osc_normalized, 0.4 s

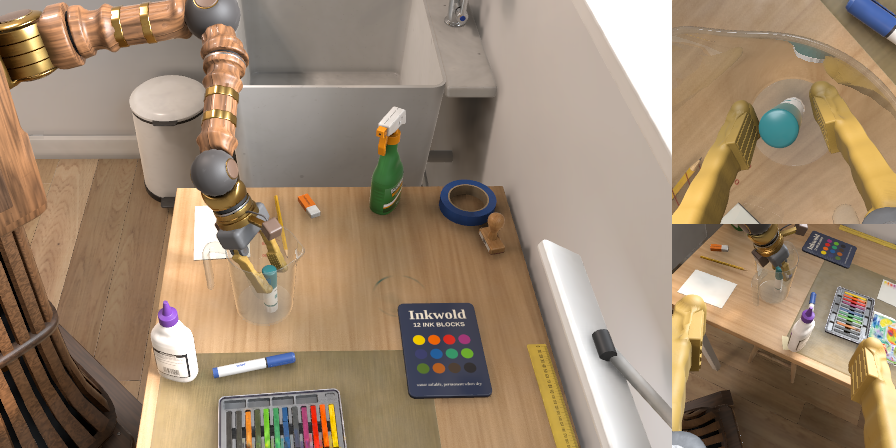R 377 -29 399, 37 79 -49, 87 -48 -11, 100. L 544 318 94, 42 13 -90, 28 -96 -1, 37. Camera 1199 -274 1062, -47 54 -69, 74 68 3

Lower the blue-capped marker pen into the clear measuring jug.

[0.000, 0.000, 0.000, 0.000, 0.000, 0.000, -1.00, -0.013, -0.002, 0.057, 0.000, 0.000, 0.000, 0.26]
